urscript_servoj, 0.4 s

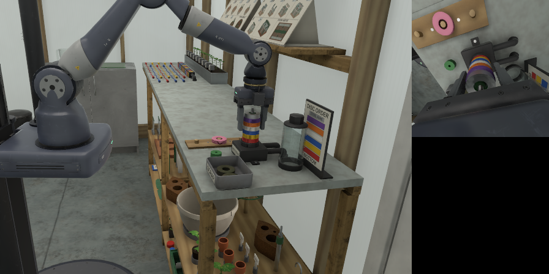R joints -2 50 62 0 67 81, 622 23 104, 0 0 -100, 98 19 0, 62. Torso joints 544. Base. Camera 414 -975 434, 6 94 -35, 100 -6 4
servoj([-0.0379, 0.8799, 1.0826, 0.0045, 1.1760, 1.4167])
rq_move(112)
set_torso([0.544])
set_base([0.000, 0.000, 0.0000])

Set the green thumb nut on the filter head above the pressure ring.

servoj([-0.0377, 0.7970, 1.0135, 0.0042, 1.3275, 1.3303])
rq_move(145)
